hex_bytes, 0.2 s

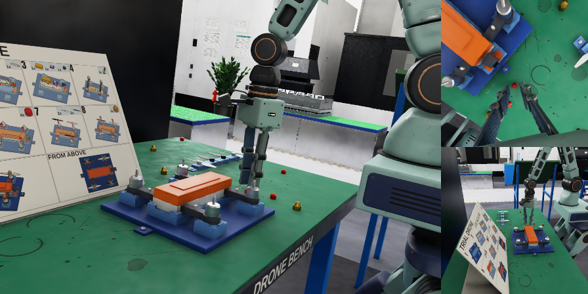R 100 247 874, 0 100 0, -42 0 91, 27. Base. Camera 287, 3 21 98, 99 -13 0

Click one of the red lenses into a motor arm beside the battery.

80B7F689681880F81CCDB800800800
